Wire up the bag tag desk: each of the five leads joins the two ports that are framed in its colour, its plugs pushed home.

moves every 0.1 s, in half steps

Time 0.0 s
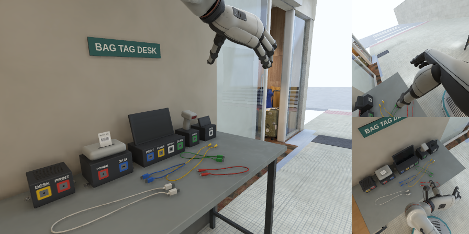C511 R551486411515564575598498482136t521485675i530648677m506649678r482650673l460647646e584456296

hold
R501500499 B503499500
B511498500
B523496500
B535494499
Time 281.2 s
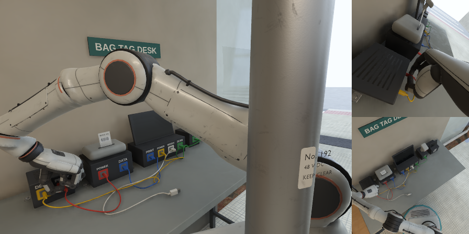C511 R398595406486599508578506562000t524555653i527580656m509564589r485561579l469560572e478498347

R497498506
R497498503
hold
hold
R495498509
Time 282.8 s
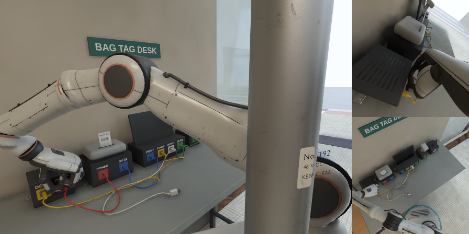C511 R396594408486599509578506562000t522555654i526580656m509564589r485561579l469560572e477500348

R505500494t499500500i501500500
Rt499499500i500501500
Rt499498500i500502500
Rt500497499i500503499
Rt500496500i500504500
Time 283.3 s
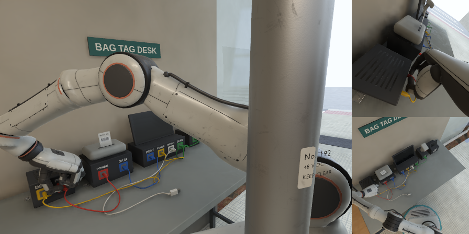C511 R397594407486599508578506562000t522552654i526583656m509564589r485561579l469560572e477499348

Rt500497500
Rt501498500i499501500m500498506r500499502l500499502
Rt501498500i499500500m500497510r501497509l500497508
Rt502498501m500497511r501498507l500498506
R503500500m499500509l501498508
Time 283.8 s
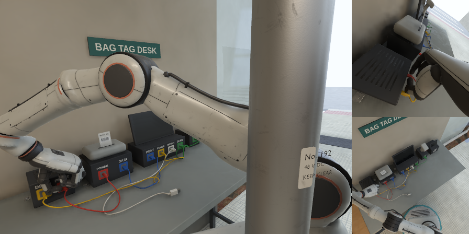C511 R397594407486599508578506562003t523549654i525585656m509561600r486558586l468557578e477499348

Rm499502505r500498505l502499505
R504498498m500501503l502498504
R506496497m500500502r500498504l501500502
R504492496m500500502r500500503l500500502
R506486497
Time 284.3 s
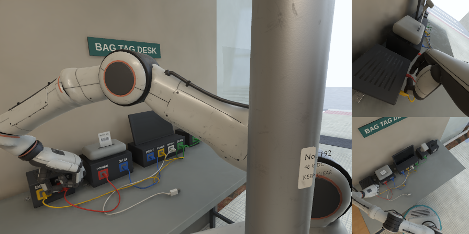C511 R397593406486599508578506562004t524548655i525585656m509561605r486556592l470556584e477498347

R512470493r499501502
R525450488t500503500i500497500
R548430484t500503499i500498499
R569418482t502511495i502489495m500500497r500501497l501500497
R580412482499502499500t500503500i500497500m500500501r500501500l501500500
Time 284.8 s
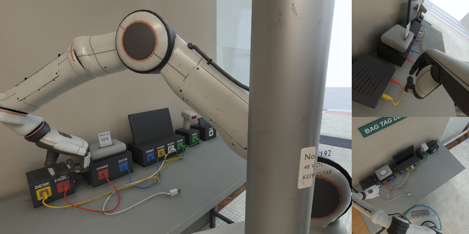C511 R407579403485599509578506562000t524553653i526582655m509562604r486557593l470556584e488484344

R576422483t501506497i501493497m500500499r500501499l500500499
R556446490t499496503i499503503m500500502r500500502l500500501
R534470493t500502499i500496499m500501500r500500499l500500499
R516488498t499496502i499503502m500501502r500500501l501500501
R506496500t500498501r500500501
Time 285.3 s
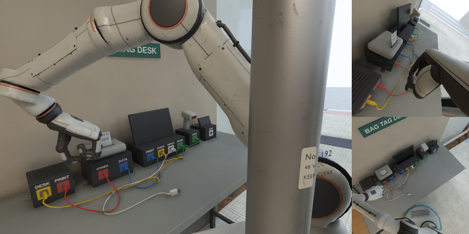C511 R419566400486599508579506562000t524554653i526579656m509562605r486557593l470556584e500473341

hold
Rt500499501
Ri500500501
Rt500495506i499506507
Rt500477518i496528520
Rt500453523i495552521
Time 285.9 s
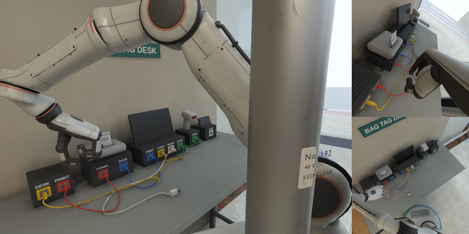C511 R419566400486599508579506561010t524545662i524590667m509562606r486557594l470556585e500473341

Rt499448515i497556510
Rt498456503i500534500
Rt497476497i501516497
hold
Rt499497499
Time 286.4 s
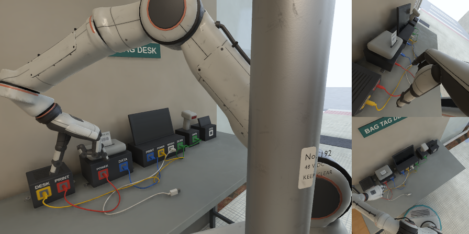C511 R419566400486599508579506561098t521486676i521646677m509562606r486557594l470556585e500473341

hold
Rt500503501i500497501
R504500498501494499500t500509501i500491501
R507500498506486497500t500514501i500488501
R513502498510472495500t500513500i500488500
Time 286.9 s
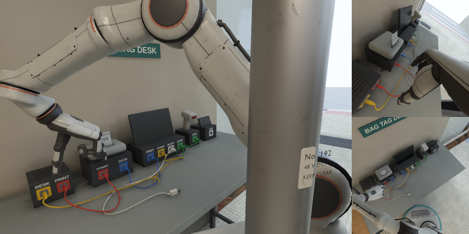C511 R420566400487599509576504565084t521494677i522637678m509562606r486557594l470556585e501472341

R517502497514460494500t500511500i500489500
R523502496515450492500t500512500i500489500
R524502498517444491500t500513500i500489500
R525502496515444492500t500512500i500489500
R527502498514444494500t500511500i500489500
